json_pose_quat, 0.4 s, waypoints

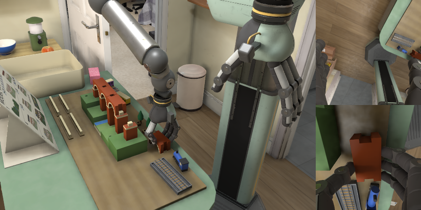R 378 -105 54, 0 1 -100, -97 26 0, 37, tips 0 -29 144, 23 26 146, 0 26 146, -23 26 146. L 563 254 444, 0 0 -100, 0 -100 0, 126, tips 0 76 145, 23 -74 147, 0 -74 147, -23 -74 147. Base. Camera 1055 432 729, -66 -54 -53, -65 76 2
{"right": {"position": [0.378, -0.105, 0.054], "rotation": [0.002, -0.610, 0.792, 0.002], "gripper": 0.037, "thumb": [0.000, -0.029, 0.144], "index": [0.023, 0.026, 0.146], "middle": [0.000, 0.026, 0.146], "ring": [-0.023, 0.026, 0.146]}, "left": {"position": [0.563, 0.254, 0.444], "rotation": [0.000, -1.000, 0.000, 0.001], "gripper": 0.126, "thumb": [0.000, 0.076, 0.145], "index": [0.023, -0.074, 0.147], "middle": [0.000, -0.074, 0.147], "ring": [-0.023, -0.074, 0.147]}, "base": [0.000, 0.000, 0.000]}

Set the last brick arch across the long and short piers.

{"right": {"position": [0.378, -0.105, 0.062], "gripper": 0.022, "thumb": [0.000, -0.006, 0.137], "index": [0.023, 0.013, 0.143], "middle": [0.000, 0.014, 0.143], "ring": [-0.023, 0.013, 0.143]}}
